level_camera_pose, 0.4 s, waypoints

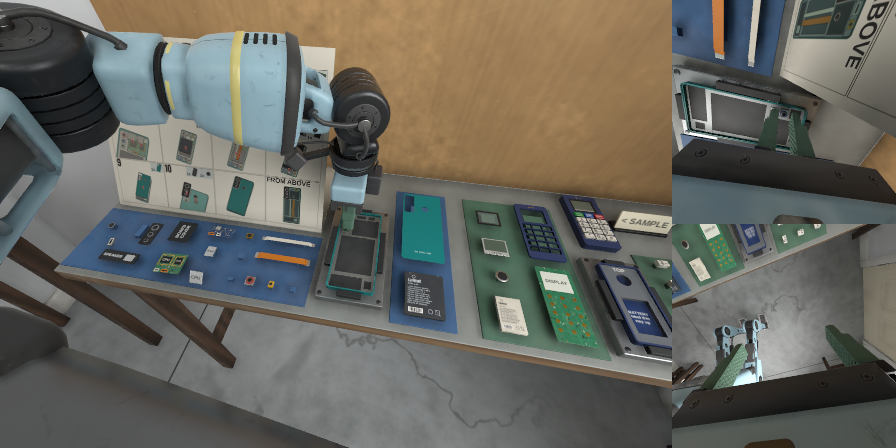R 433 129 -49, 0 100 0, 96 0 -28, 110. L 23 380 334, -1 100 0, 17 0 99, 16. Base. Head 16 50. Camera 415, 0 77 64, 100 0 0
R608532238500600500596500472110 L506595334499600500517500599016 B500500500 E500500

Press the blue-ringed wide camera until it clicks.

L506595334500600500517500599000
